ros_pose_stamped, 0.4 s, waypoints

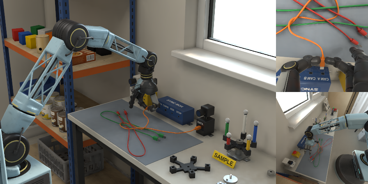R 820 -35 797, 9 3 -100, 6 100 4, 9, tips 0 -15 157, 30 95 176, 0 17 159, -30 95 176. Camera -642 -1431 1688, 66 66 -37, 71 -71 0
pose: {position: {x: 0.8198, y: -0.0351, z: 0.7971}, orientation: {x: 0.029, y: 0.998, z: 0.017, w: 0.047}}
gripper: {position: 0.0087}
thumb: {thumb_x: 0.0000, thumb_y: -0.0152, thumb_z: 0.1569}
index: {index_x: 0.0303, index_y: 0.0952, index_z: 0.1758}
middle: {middle_x: 0.0000, middle_y: 0.0168, middle_z: 0.1594}
ring: {ring_x: -0.0303, ring_y: 0.0950, ring_z: 0.1761}

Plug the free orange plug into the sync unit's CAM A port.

pose: {position: {x: 0.8379, y: -0.0271, z: 0.7806}, orientation: {x: -0.007, y: 1.000, z: 0.020, w: -0.004}}
gripper: {position: 0.0000}
thumb: {thumb_x: 0.0000, thumb_y: -0.0045, thumb_z: 0.1509}
index: {index_x: 0.0303, index_y: 0.0948, index_z: 0.1760}
middle: {middle_x: 0.0000, middle_y: -0.0012, middle_z: 0.1495}
ring: {ring_x: -0.0303, ring_y: 0.0949, ring_z: 0.1756}
